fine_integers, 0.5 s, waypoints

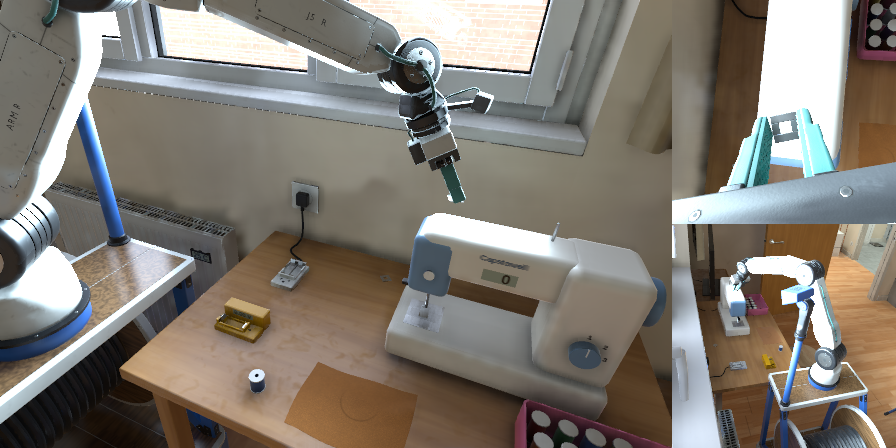R 880 341 341, 46 14 -88, 29 -96 0, 23. Camera 916 -306 611, -32 81 -49, 92 39 4
88008,34134,34072,-29437,-4406,-7554,2321

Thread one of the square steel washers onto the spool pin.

100096,34927,36415,-27862,-8478,-7201,0
